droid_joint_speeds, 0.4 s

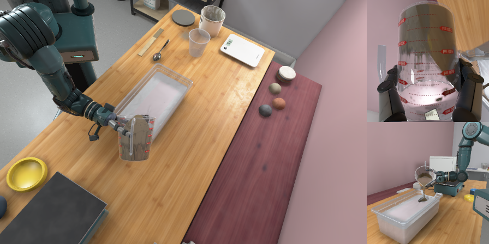R joints 25 -62 50 130 -14 -82 -148, 517 262 1038, 62 77 -14, -49 24 -84, 101, tips 0 -57 123, 10 57 122, -10 60 123. Torso joints 756. Camera 821 257 1674, -42 24 -87, 26 96 14

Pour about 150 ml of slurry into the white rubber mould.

[0.00, 0.00, -0.01, 0.01, 0.01, 0.00, -0.02, 0.18, 0.000, 0.000, 0.000, 0.000, 0.000, 0.000, 0.000, 0.000, 0.000, 0.000]
